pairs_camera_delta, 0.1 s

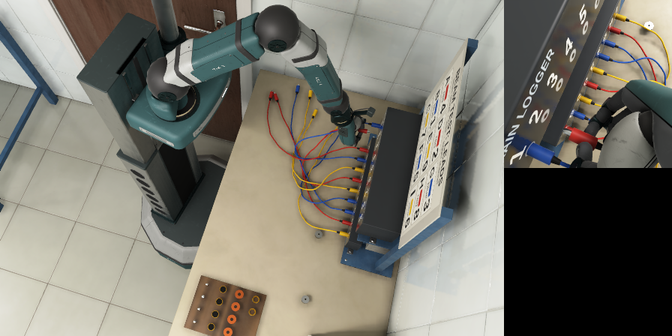R 350 -122 1526, 62 -22 75, -19 89 42, 1, tips 18 34 106, 19 57 108, 6 45 63. Base. Camera 2420, -1 -38 -93

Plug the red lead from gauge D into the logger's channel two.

position x=+11 y=+8 z=+4 rotation rx=-0.1 ry=+0.2 rz=+0.1 grip=-1 thumb thumb_x=+2 thumb_y=+14 thumb_z=-7 index index_x=+3 index_y=-15 index_z=-9 middle middle_x=+0 middle_y=+0 middle_z=+0 | base forward=+0 left=+0 turn_left=+0.0
